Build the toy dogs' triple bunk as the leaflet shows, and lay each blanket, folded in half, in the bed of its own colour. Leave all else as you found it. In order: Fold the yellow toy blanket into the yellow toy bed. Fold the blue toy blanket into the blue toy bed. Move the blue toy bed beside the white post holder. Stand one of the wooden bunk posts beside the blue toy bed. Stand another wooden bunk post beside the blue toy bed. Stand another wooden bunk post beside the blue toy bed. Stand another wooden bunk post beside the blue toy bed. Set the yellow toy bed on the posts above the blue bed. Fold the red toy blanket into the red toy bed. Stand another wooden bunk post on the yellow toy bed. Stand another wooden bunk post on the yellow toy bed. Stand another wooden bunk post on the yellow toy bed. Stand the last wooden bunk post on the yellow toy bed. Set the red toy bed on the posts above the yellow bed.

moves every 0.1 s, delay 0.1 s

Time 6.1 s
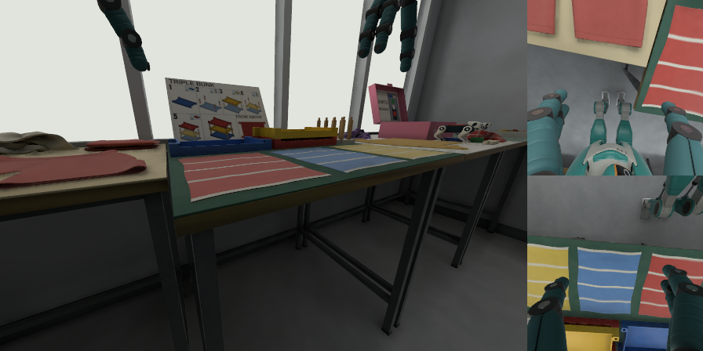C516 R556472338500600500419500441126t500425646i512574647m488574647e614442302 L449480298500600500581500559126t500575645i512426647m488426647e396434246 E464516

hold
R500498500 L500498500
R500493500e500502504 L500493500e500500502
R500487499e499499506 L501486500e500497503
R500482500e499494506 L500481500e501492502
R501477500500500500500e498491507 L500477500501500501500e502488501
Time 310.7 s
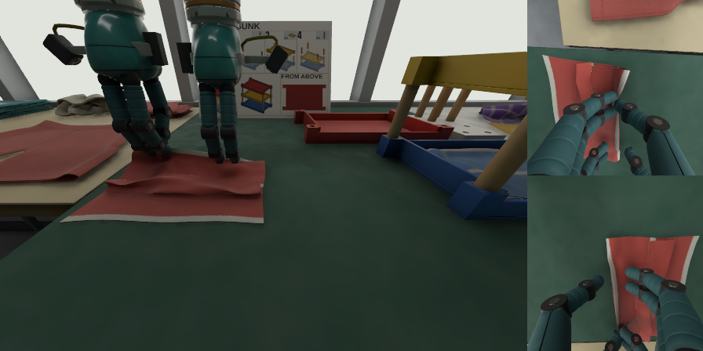C531 R486527315500600500501500400029t500476645i512522647m488522647e560460307 L460523314500600500499500600000t500507647i512494648m488496647e392447288 E500532

R500509500
R500507500
hold
hold
R500500500
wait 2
Rt500504500i500496500m500495500
Ri500495500m500494500
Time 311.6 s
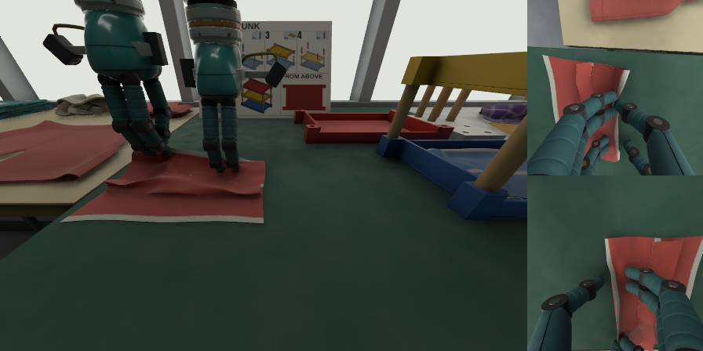C531 R486530315500600500501500400028t500476645i512522647m488522647e560463306 L460523314500600500499500600000t500507647i512494648m488496647e392447288 E500532

Rt500504500i500495500
Rt500504500i500495500m500494500
Rt500504500i500495500m500494500
Rt500504500i500495500m500494500
Rt500504500i500495500m500494499
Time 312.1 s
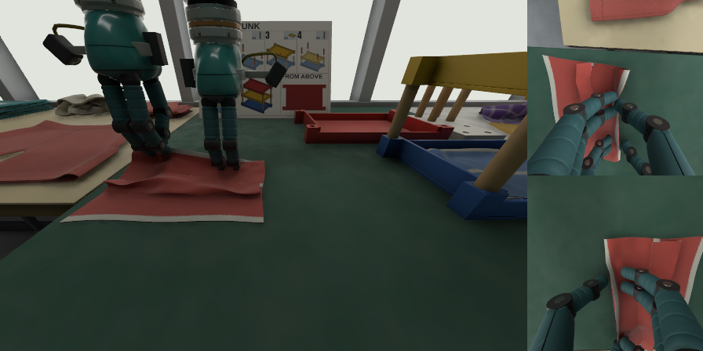C531 R486530315500600500501500400015t500483645i512515647m488514647e560463306 L460523314500600500499500600000t500507647i512494648m488496647e392447288 E500532

Rt500504500i500495500m500494499
Rt500504500i500495500m500494500
Rt500504500i500495500
Rt500504500i500495500m500495500
Rt500504500i500495500m500494500
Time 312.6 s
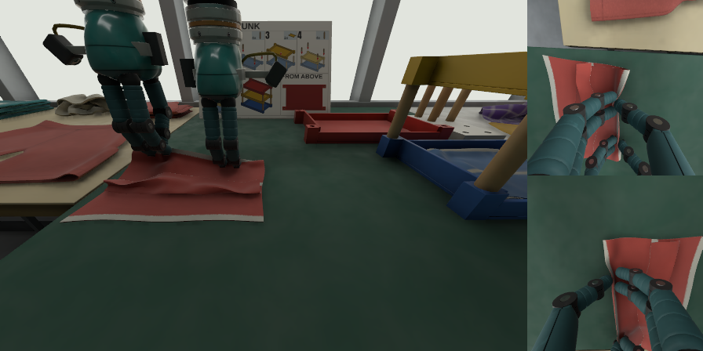C531 R486530315500600500501500400002t500488645i512508647m488506647e560463306 L460523314500600500499500600000t500507647i512494648m488496647e392447288 E500532

Rt500504500i500495500
Rt500505500i500494500
Rt500506500
Rt500503499i500497499m500495498
Rt500507497i500494497m500493497
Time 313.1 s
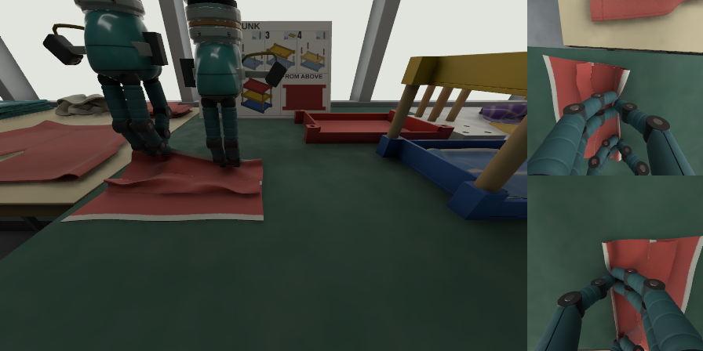C531 R486530315500600500501500400000t500491647i512504648m488504648e560463306 L460523314500600500499500600000t500507647i512494648m488496647e392447288 E500532

Rt500511495i500491496m500490496
Ri500491496
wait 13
R501497500 L500499501
R501494500
R501492500m500491495 L500499500
R501491500 L500499500
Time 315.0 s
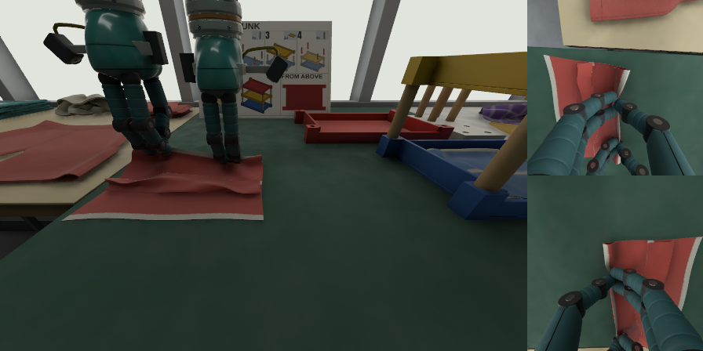C531 R487529315500600500501500400000t500491647i512502647m488503648e560462307 L460523315500600500499500600000t500507647i512494648m488496647e392447288 E500532

R501490500 L500498500
R501490500 L500498500
R500490499 L500498500
R500490499 L500497500
R500490500 L500495501
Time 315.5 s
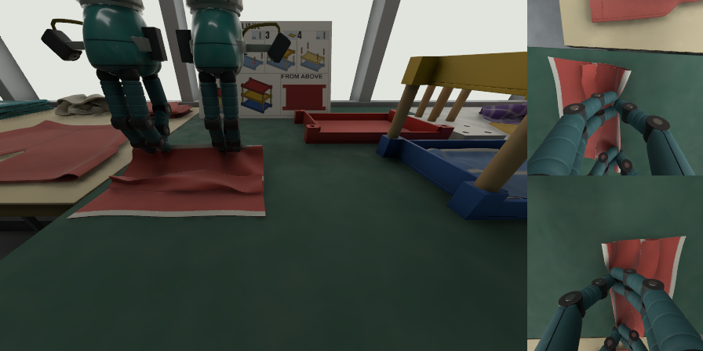C531 R487523315500600500501500400000t500492647i512502647m488504648e561459306 L460522315500600500499500600000t500507647i512494648m488496647e392447288 E500532

R500490500 L500493501
R501491500 L500491501
R501491500 L500490501
R500492500 L500490501
R500493500 L500492501
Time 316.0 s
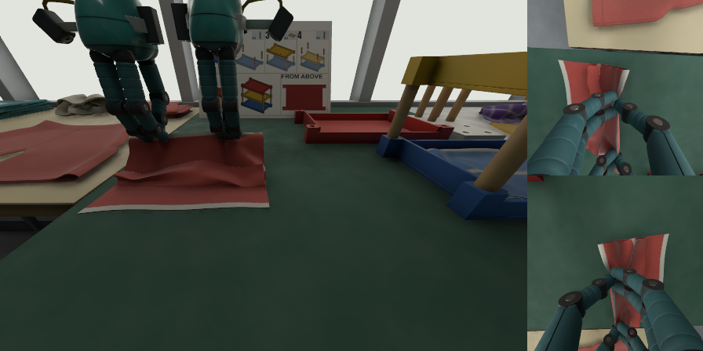C531 R487518315500600500501500400000t500492647i512502647m488504648e561456306 L460518315500600500499500600000t500507647i512494648m488496647e392445287 E500532

R500496500 L500495500
L500498500
hold
hold
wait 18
R500490500e501490499 L500491500
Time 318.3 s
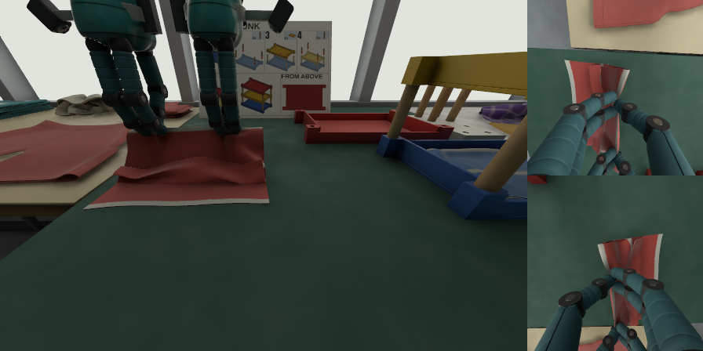C531 R487517315500600500501500400000t500492647i512502647m488504648e561455306 L460516315500600500499500600000t500507647i512494648m488496647e392444287 E500532

R500480500 L500481500
R500476500 L500476501
R500476500 L500476501
R500473501 L500474502
R502473502 L501472502
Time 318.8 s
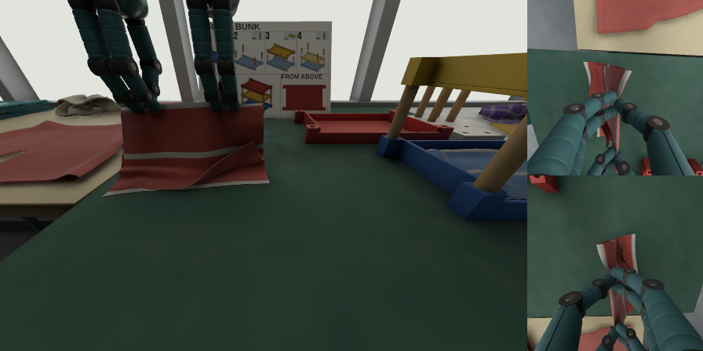C531 R487507315500600500501500400000t500492647i512502647m488504648e561449306 L460506315500600500499500600000t500507647i512494648m488496647e392440285 E500532

R504470506 L503470505
R506470509 L506470509e509487502
R508474511 L508475512e511488504
R510480513 L510481513e512492506
R514485515501500500500 L515486515501500500500e517495510
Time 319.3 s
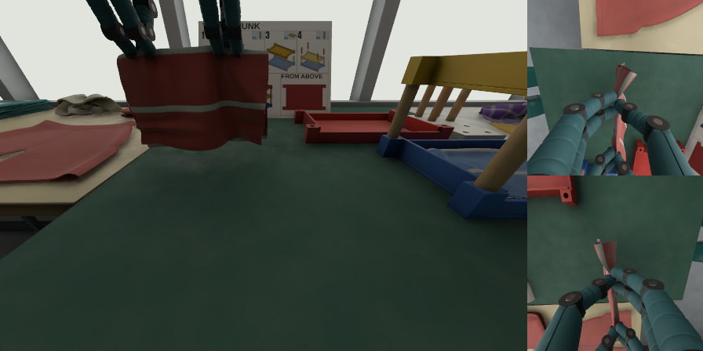C530 R490490319500600500501500400000t500492647i512502647m488504648e562440305 L463489319500600500500500600000t500507647i512494648m488496647e395432287 E500532

R519490517502500500500 L519490518502500500500e521495512
R524493519502500500500 L523492520502500500500
R527494520502500500500 L526494520502500500500
R529496521502500500500 L528496520503500500500
R529497520502500500500 L528497520
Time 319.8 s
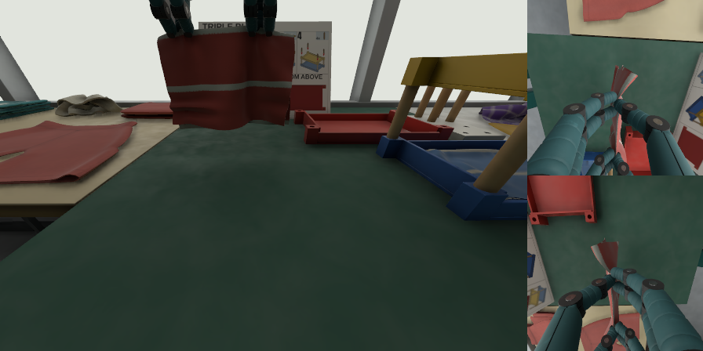C531 R500486329500600503501503400000t500492647i512502647m488504648e570439303 L474485329500600502499498600000t500507647i512494648m488496647e407432293 E500532

R527499518502501499500 L527499518502500500500
R526499516502501499500 L525500517503500500500
R525500515502500500500 L524500515503500500500
R524500514503500500500 L524500513502500500500
R523500512 L523500513502500500500
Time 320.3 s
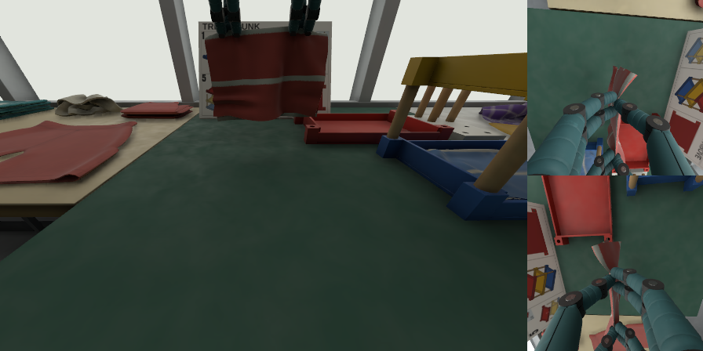C531 R515485338500600506501506400000t500492647i512502647m488504648e581440301 L488484339500600506500494600000t500507647i512494648m488496647e423432299 E500532

R522500511502500500500 L522500512503500500500
R521500511502500500500 L520500510
R519500509 L518500509502500500500
R511500505501500500500 L511500506
R504500502
